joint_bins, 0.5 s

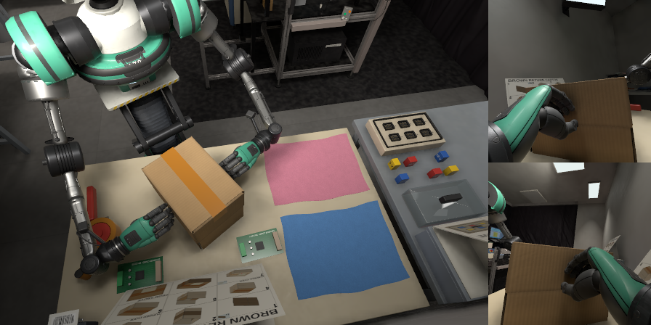R joints 41 20 -10 46 112 -102 -68, 488 -152 928, -37 78 -50, 34 61 71, 17, tips 15 31 125, 21 63 125, 4 62 125, -12 64 122, -28 66 109. L joints 24 32 -26 79 131 -67 -66, 460 76 921, -18 -85 -50, -48 52 -71, 17, tips 15 -31 124, 21 -63 125, 4 -62 125, -12 -64 122, -27 -66 109. Torso joints 298. Base. Camera 874 -120 1711, -42 29 -86, 57 82 0

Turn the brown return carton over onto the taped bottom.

122 130 132 146 131 132 140 60 128 128 128 128 128 128 128 129 128 128 128 128 128 128 128 130 131 129 134 128 128 136 58 128 128 128 128 128 128 127 127 129 128 128 128 128 128 128 128 128 128 128
